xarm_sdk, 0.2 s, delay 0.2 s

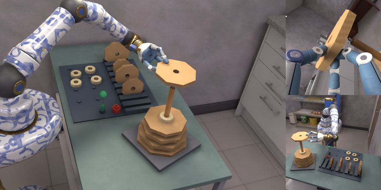R 633 -7 348, 25 -97 4, 1 -4 -100, 8, tips 0 -19 146, 6 6 144, -6 6 144. Base. Camera 43 -947 1091, 37 68 -63, 91 -39 11
arm.set_servo_cartesian([633.3, -6.7, 348.2, -87.7, 0.0, -165.4])
arm.set_gripper_position(50)
arm.move_thumb(0.0, -19.4, 146.3)
arm.move_index(6.3, 6.3, 143.9)
arm.move_middle(-5.5, 6.3, 144.1)
base.move(0.0, 0.0, 0.0)

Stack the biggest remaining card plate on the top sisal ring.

arm.set_servo_cartesian([620.6, -30.9, 322.7, -89.9, 0.8, -165.4])
arm.set_gripper_position(0)
arm.move_thumb(0.0, -2.5, 138.4)
arm.move_index(-7.4, -4.0, 134.0)
arm.move_middle(8.1, -5.1, 134.1)
base.move(0.0, -0.1, 0.0)
